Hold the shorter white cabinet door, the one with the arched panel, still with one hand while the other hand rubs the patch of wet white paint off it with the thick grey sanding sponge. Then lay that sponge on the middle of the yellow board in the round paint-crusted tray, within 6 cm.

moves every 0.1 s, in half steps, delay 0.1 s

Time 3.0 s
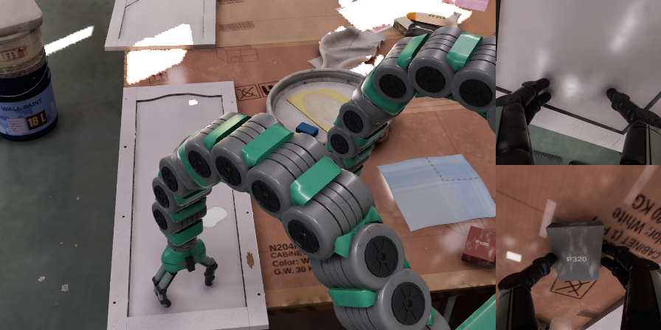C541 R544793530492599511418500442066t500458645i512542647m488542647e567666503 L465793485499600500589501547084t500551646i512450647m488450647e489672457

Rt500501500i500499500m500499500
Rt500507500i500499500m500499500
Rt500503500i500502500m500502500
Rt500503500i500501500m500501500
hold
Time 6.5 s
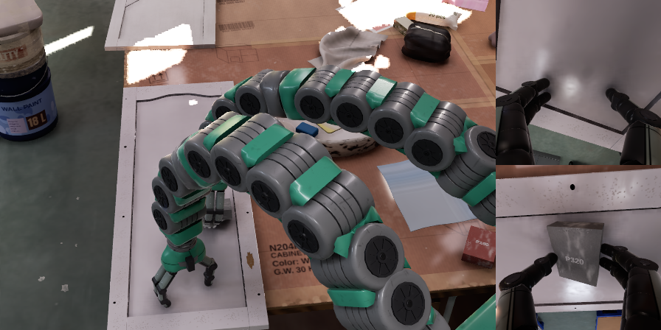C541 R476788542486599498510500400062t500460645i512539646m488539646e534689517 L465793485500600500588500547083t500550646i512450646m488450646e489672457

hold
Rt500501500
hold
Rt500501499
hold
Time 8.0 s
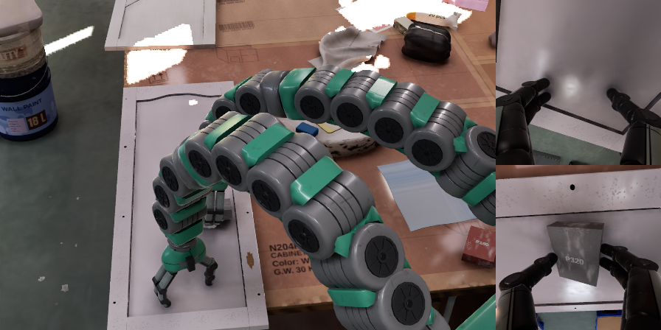C541 R476788542486599498510500400062t500460645i512539646m488539646e534689517 L465793485499600500588501547084t500552646i512450647m488450647e489672457

hold
hold
Lt500498500
hold
hold
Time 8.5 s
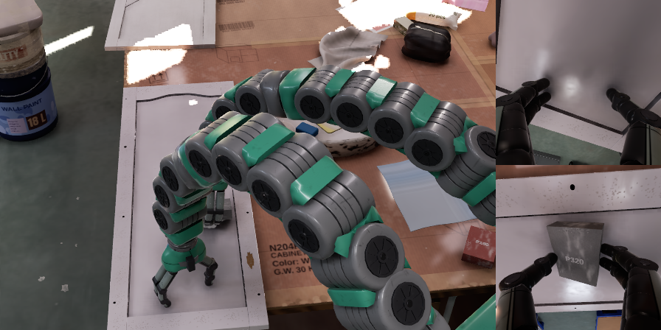C541 R476788542486599498510500400062t500460645i512539646m488539646e534689517 L465793485499600500588501547084t500551645i512450647m488450647e489672457

hold
Lt500499500
R500502500t500497500i500503500m500503500
R500506498t500492500i500507500m500507500
R502510496t500492500i500506500m500506500
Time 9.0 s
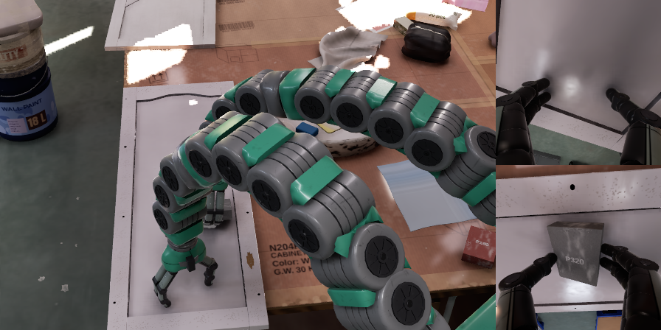C541 R476789542486599498510500400065t500458645i512541646m488541646e534689517 L465793485499600500588501547083t500550645i512450647m488450647e489672457

R502512496t500496500
R500512496
R500510498 Lt500500501
R500506498
hold
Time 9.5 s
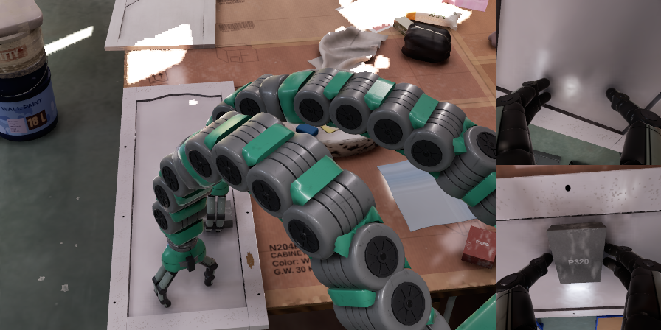C541 R477792541486599498510500400076t500452646i512546646m488546646e534690516 L465793485499600500588501547083t500550646i512450647m488450647e489672457

Lm500499500
Lt500501500i500499500
hold
Lt500501499
hold
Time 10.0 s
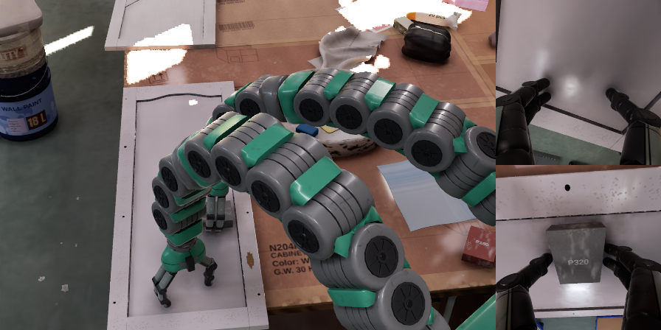C541 R476792541486599498510500400076t500452646i512546646m488546646e534690516 L465793485500600500588500547083t500550646i512450647m488450647e489672457

hold
hold
hold
hold
hold
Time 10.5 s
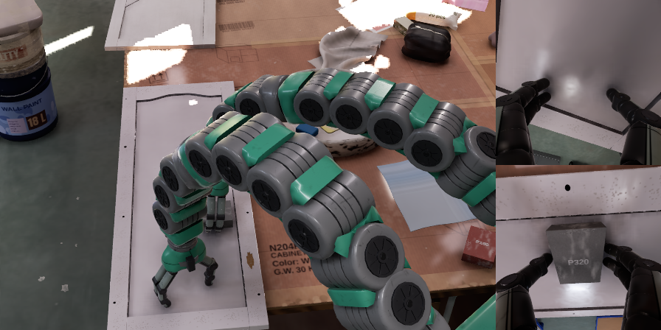C541 R476792541486599498510500400076t500452646i512546646m488546646e534690516 L465793485499600500588501547084t500551645i512450647m488450647e489672457

hold
Rt500503500i500497500m500497500
Rt500505500i500495500m500495500 Lt500500501
R500498500i500495500m500495500
Rt500505500i500495500m500495500
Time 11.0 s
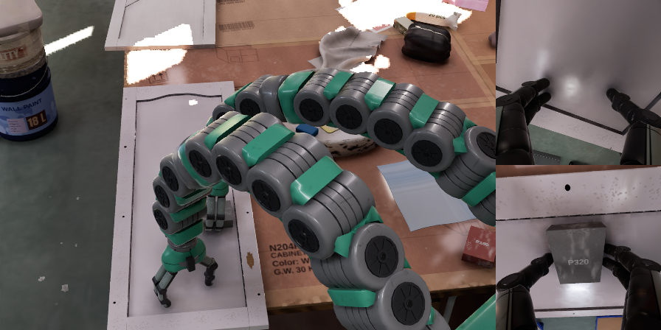C541 R476792541486599498510500400069t500456646i512543646m488542646e534690516 L465793485499600500588501547084t500551645i512450647m488450647e489672457

Rt500505500i500495500m500495500
Rt500505500
Rt500502500i500498500m500498500
Rt500506500i500495500m500495500
Rt500510498i500492499m500492499
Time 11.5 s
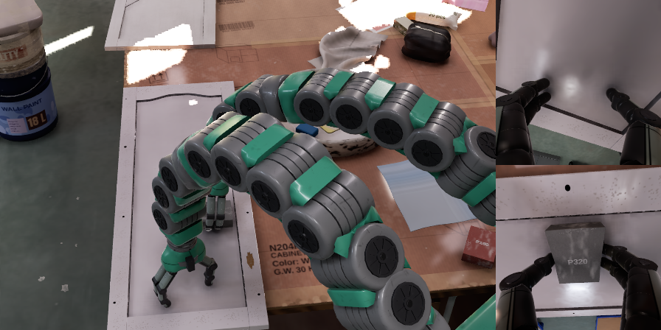C541 R476792541486599498510500400062t500460646i512539647m488539647e534690516 L465793485500600500588500547084t500551646i512450647m488450647e489672457

Rt500511498i500491499m500491499 Lt500500499
Rt500510498i500491499m500491499
Rt500506500i500494500m500494500
Rt500504500m500496500
Ri500497500
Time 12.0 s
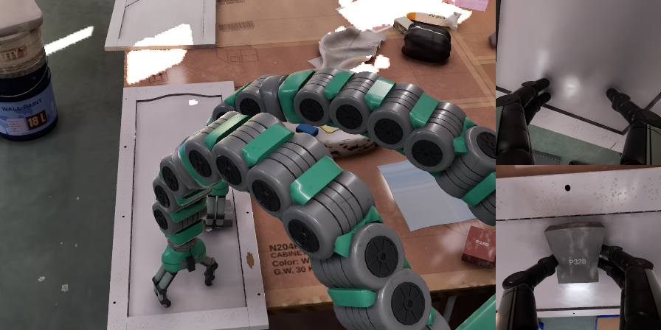C541 R476792541486599498510500400049t500466645i512532646m488532646e534690516 L465793485499600500588501547084t500551645i512450647m488450646e489672457

Rt500502500m500498500
R496502504i500498500 Lt500500501
R492504508t500502500m500498500
R492504510t500502500i500498500m500498500
R494502506
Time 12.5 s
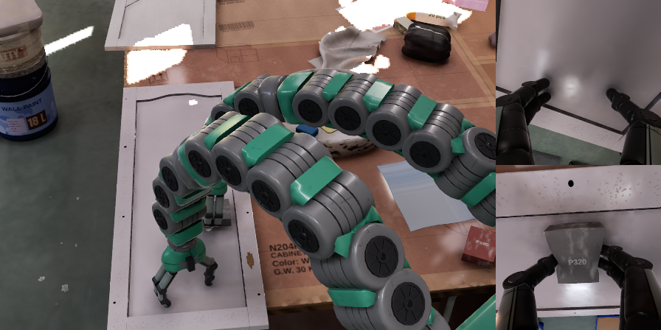C541 R475792542486599498510500400051t500465646i512533647m488533647e534691517 L465793485499600500588501547084t500551646i512450647m488450647e489672457

R494502496t500502500i500498500m500498500
R494502486
R498502474
R504502468
R510502472
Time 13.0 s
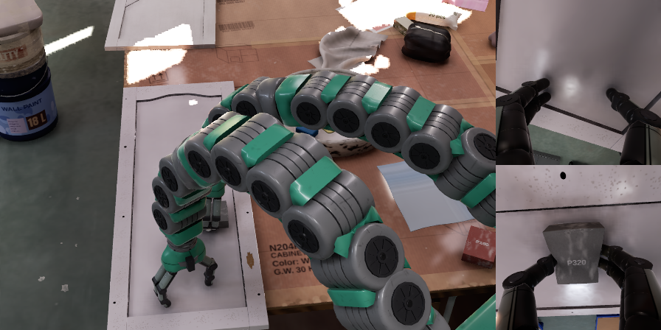C541 R474792539486599498510500400052t500464646i512533647m488533647e533691516 L465793485500600500588501547084t500551646i512450647m488450647e489672457

R512500486
R514500510
R512502532500500498500 Lt500500499
R503502554
R491502562
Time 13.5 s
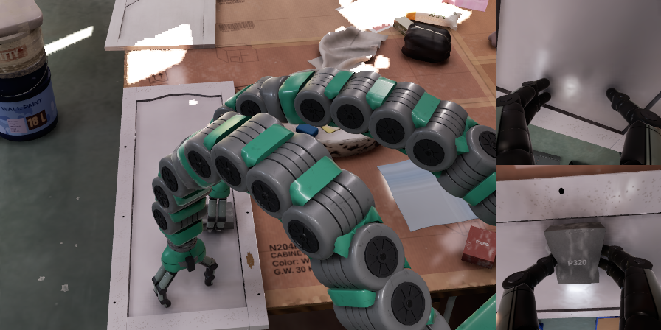C541 R477792541486599498510500400052t500464646i512534647m488533647e534689515 L465793485499600500588501547084t500551645i512450647m488450646e489672457

R481500556
R478502536
R474500508
R478500478 Lt500500501
R487500452
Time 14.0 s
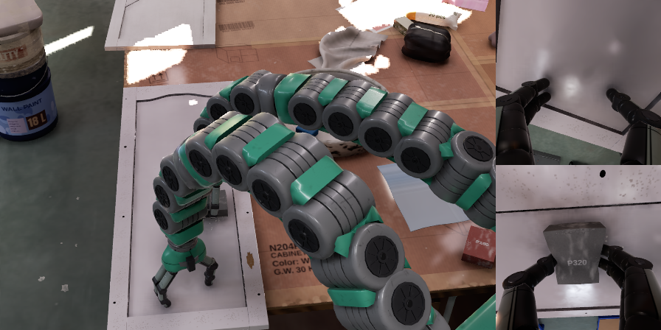C541 R472792549487599498510499401052t500464646i512534647m488533647e532697522 L465793485499600500588501547084t500551645i512450646m488450646e489672457

R497500436 Lm500500501
R509500434
R519500444
R524500466
R522500494i500499500
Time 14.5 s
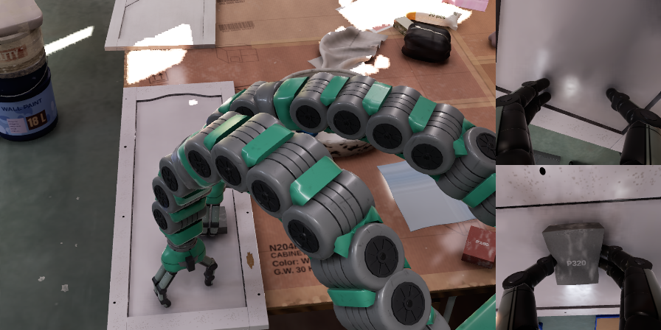C541 R474792534486599499510500400052t500464646i512533647m488533647e532690512 L465793485499600500588501547084t500551646i512450647m488450647e489672457

R520502526
R513502548
R503502564
R491502568
R479500556
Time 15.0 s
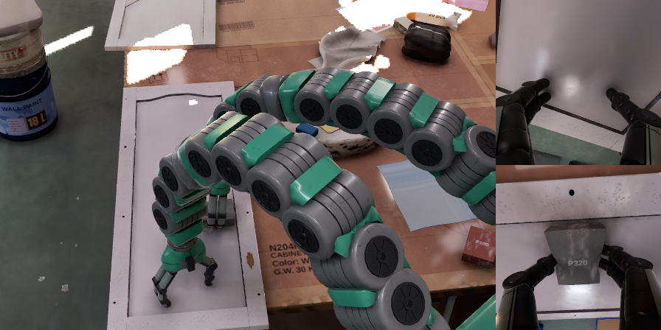C541 R477792542487599498510500400053t500464646i512534647m488534647e534690517 L465793485499600500588501547084t500551646i512450647m488450647e489672457

R476502534
R474500504
R478500476 Lm500499500
R485500450 Lm500500499
R495500438 Lm500500499
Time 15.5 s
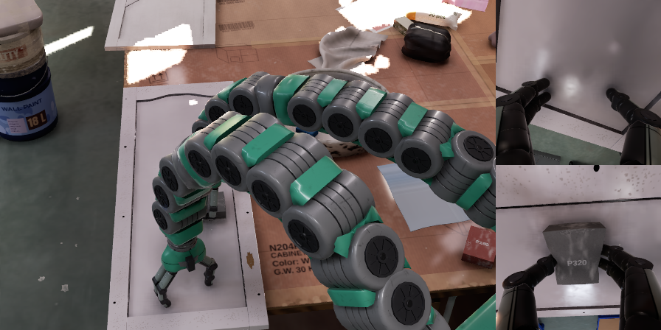C541 R472792547487599498510500400052t500464646i512533647m488533647e531697521 L465793485499600500588501547084t500551646i512450647m488450647e489672457

R511500444 Lt500501499m500500501
R522500466 Lm500500501
R522500492
R516500514 Li500500501
R508500516 Lt500499500
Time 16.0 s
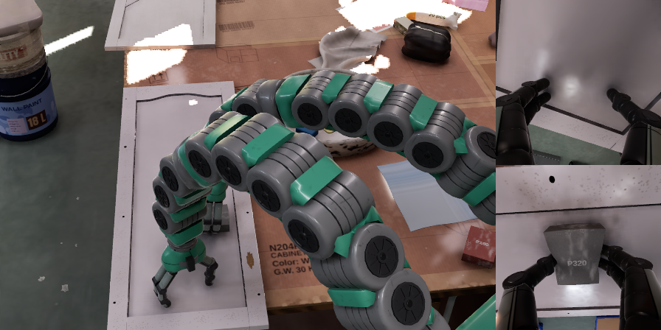C541 R475792538486599499510500400053t500464646i512534647m488533647e533690514 L465793485499600500588501547085t500552645i512450646m488450646e489672457

R502500508
Lt500499501
hold
R500496502
R502478504 Li500500499
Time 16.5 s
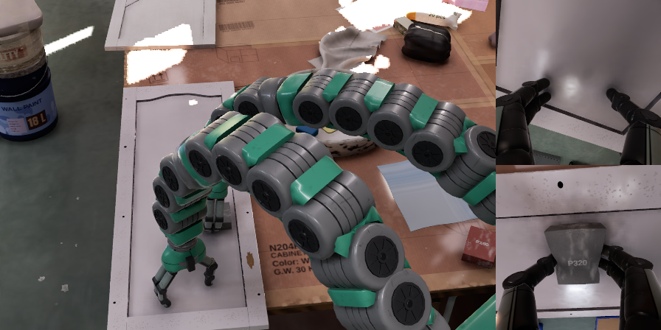C541 R476792539486599498510500400053t500464646i512534647m488533647e533690515 L465793485499600500588501547084t500551646i512450647m488450647e489672457

R506458510500502500500 Li500500499
R520446528500506502500 Li500499500
R535442548500512502500 Li500500501
R547444565500516500500
R553450575500518500500
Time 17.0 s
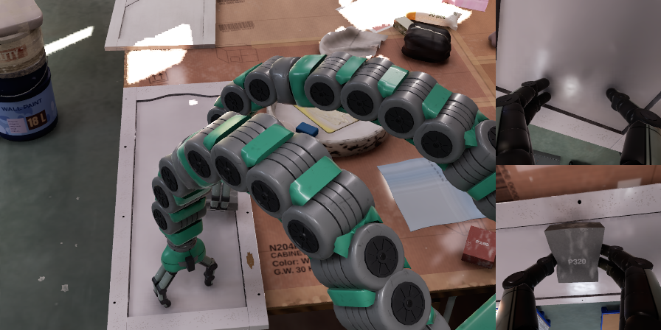C541 R481780547485599500504500400053t500464646i512534647m488533647e539682518 L465793485500600500588501547084t500551646i512450646m488450646e489672457

R559454583500518502500
R559456585500520502500
R559458583500520500500
R559460583500520500500 Li500501500
R561466587500520502500 Lt500500499
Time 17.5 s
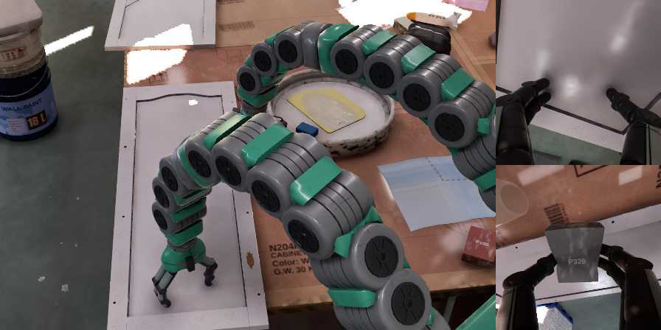C541 R497767569483599503486500401053t500464646i512534647m488533647e552673529 L465793485499600500588501547084t500551646i512450647m488450647e489672457

R561474589500520502500
R561484587500520502500
R565494589502522502500
R565500591502522502500
R563500591502520502500 Lt500500501
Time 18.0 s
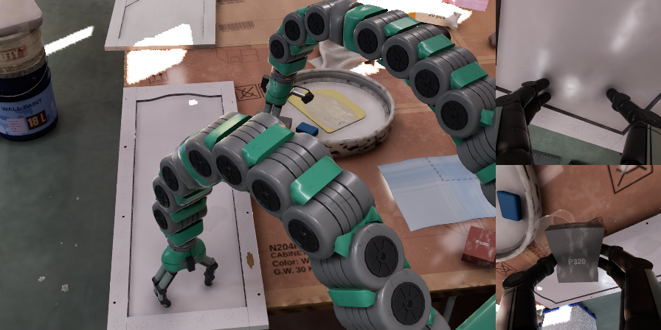C541 R514762593482598506467500406053t500464646i512534647m488533647e565672542 L465793485499600499588501547084t500551645i512450646m488450646e489672457

R563500591502520502500
R565502591502522502500 Lm500499500
R563506589502522502500
R563508589504522502500
R563520589502522502500
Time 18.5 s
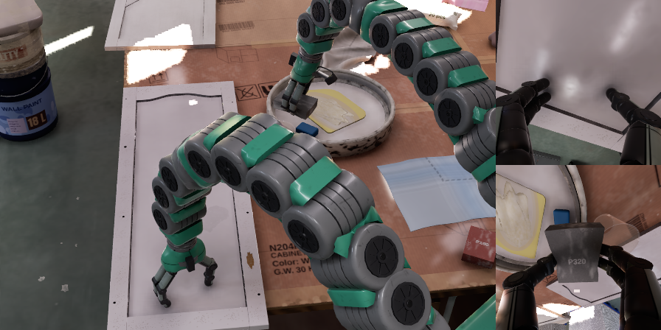C541 R531763617481598510450499414053t500464646i512534647m488533647e575678556 L465793485499600500588501547084t500551646i512450646m488450646e489672457

R561526589502520502500
R561534585504520502500
R559540583504520502500 Lt500501500
R553544577504518502500e517586542
R545550563502516500500 Lm500499501
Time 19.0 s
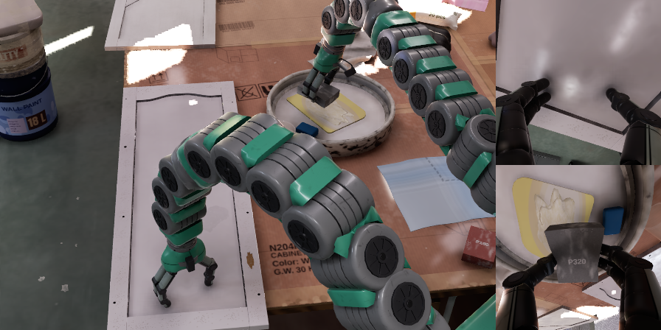C541 R548771640482597514434499425053t500464646i512534647m488533647e582694570 L465793485500600500588500547084t500551646i512450646m488450646e489672457

R529554544504512500500 Li500502501
R520554530
R508542516502502502500
R502532506
R498520500
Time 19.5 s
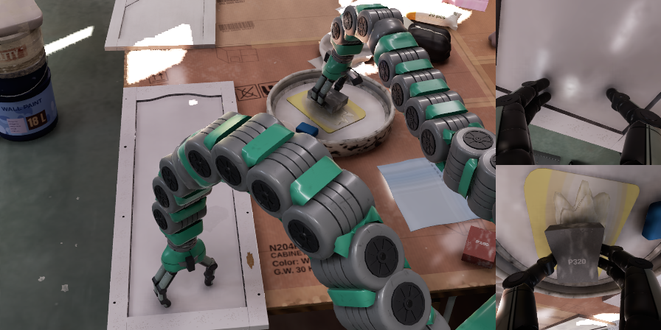C541 R554783649483597517429500429053t500464646i512534647m488533647e586713577 L465793485499600500588501547084t500551646i512450647m488450647e489672457

hold
hold
hold
R500508500t500499501i500501501m500502501 L502492500t500507499i500495500m500492500
R500514500t500484503i500517503m500517503 L502474500t500514499i500488500m500485500
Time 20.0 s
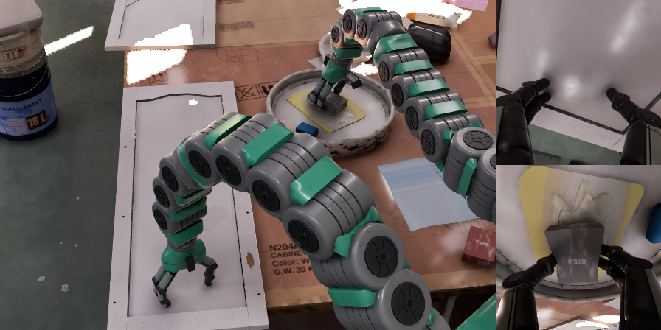C541 R554785649483597517429500429053t500464646i512534647m488534647e586714577 L465793485499600500588501547085t500552646i512450647m488450647e489672457

R500512500t500470502i500533501m500534501 L502454498t500514500i500483500m500483499
Rt500466498i500535498m500535498 L506442494t500517500i500482499m500484499
Rt500476496 L512432488t500513500i500487499m500489499
Rt500489497 L516426482m500494500
L520430478t500502500e527448460
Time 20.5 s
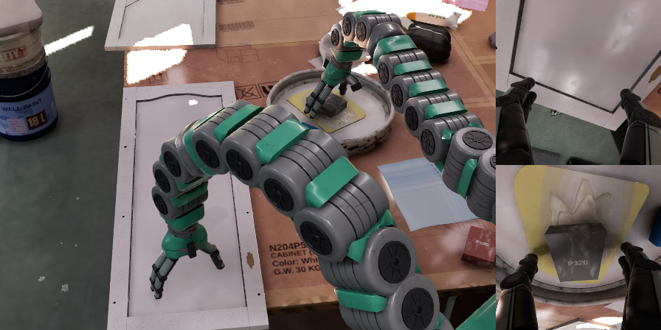C541 R554787649483597517429500429126t500426646i512572647m488572647e586715577 L467779483500600501588500547126t500575645i512427646m488427646e493662452

R500496500 L522438476e526454462
R502478498 L522446478e524460468
R502458494 L518456480e522468474
R506436486 L514464486e518474478
R510424476 L510470488e514480484
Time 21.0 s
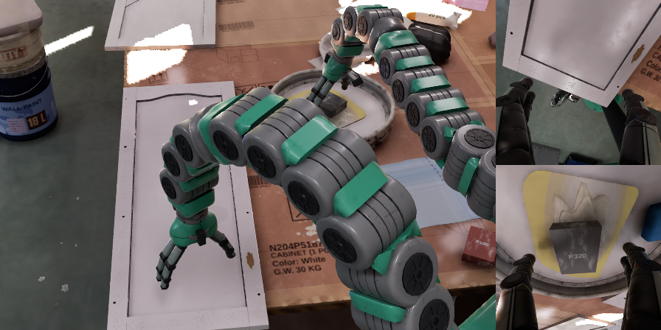C541 R554781648483597517429500429126t500425646i512574647m488573647e586711576 L473765477500600501588500547126t500575645i512426646m488426646e500650442

R516426468 L506484492e506490492
R517432460 Le500498498
R521440460
R521444460
R520450462
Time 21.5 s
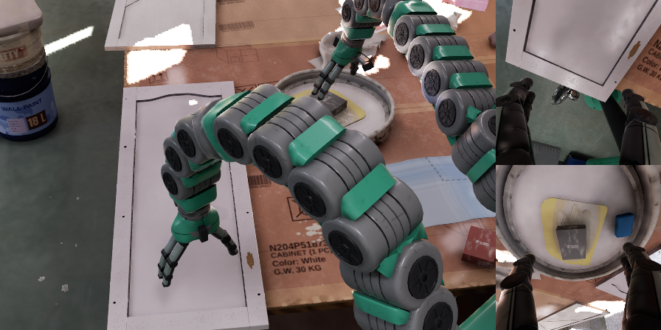C541 R558763639482597518429500429126t500425646i512574647m488574647e590687568 L474762476500600500588500547126t500575645i512426646m488426646e502647440

R514460472
R510476482
hold
hold
R500500500
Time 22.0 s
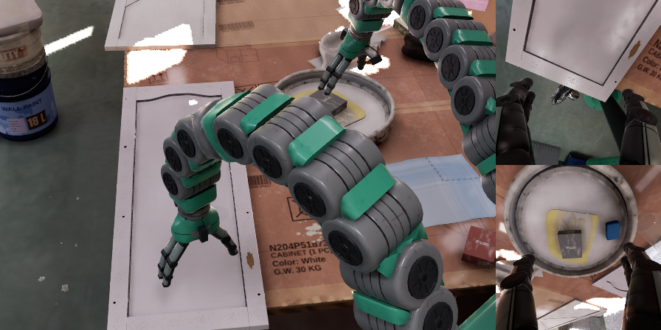C541 R561756633483597517429500429126t500425646i512574647m488574647e595675563 L474762476500600500588500547126t500575645i512426646m488426646e502647440

hold
hold
hold
hold
hold
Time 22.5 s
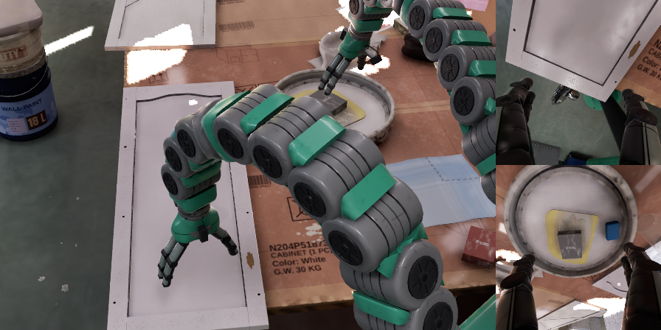C541 R561756633483597517429500429126t500425646i512574647m488574647e595675563 L474762476500600500588500547126t500575645i512426646m488426646e502647440

hold
hold
hold
hold
hold
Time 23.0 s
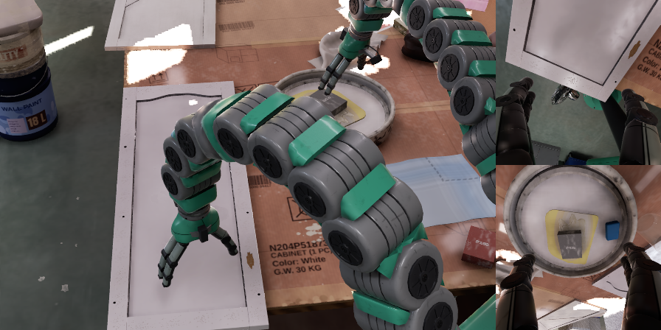C541 R561756633483597517429500429126t500425646i512574647m488574647e595675563 L474762476500600500588500547126t500575645i512426646m488426646e502647440

hold
hold
hold
hold
hold
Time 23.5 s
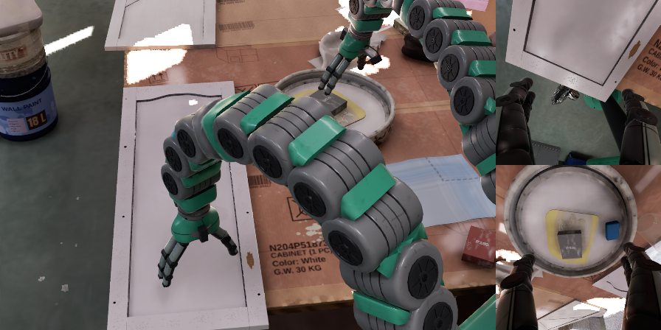C541 R561756633483597517429500429126t500425646i512574647m488574647e595675563 L474762476500600500588500547126t500575645i512426646m488426646e502647440

done
